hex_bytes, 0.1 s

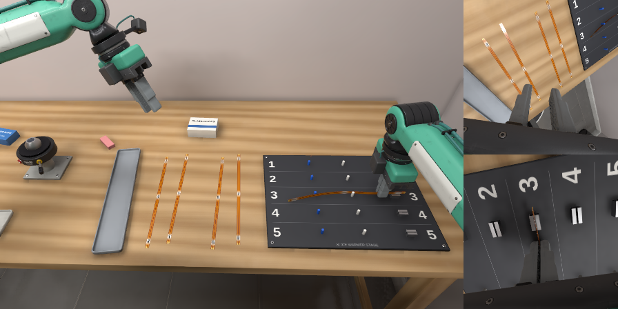R 343 589 468, 5 100 0, -3 0 -100, 1. L -183 391 552, 41 89 -20, 70 -45 -55, 24. Camera 610, -2 70 71, 100 2 0

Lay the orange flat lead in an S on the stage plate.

7FF7FE81A7FF7D17FFFEE800800800800800800C78
